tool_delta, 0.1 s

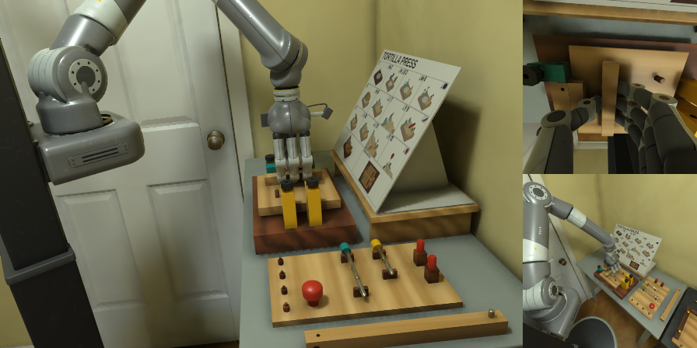R 37 362 917, -2 100 -4, 2 -4 -100, 18, tips 0 -23 175, 30 18 178, 0 18 178, -30 18 178. Base. Camera 461, -4 36 93, 99 11 0

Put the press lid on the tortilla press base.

R500500504500500500485t500530486i500483492m500483493r500483494 B500500500
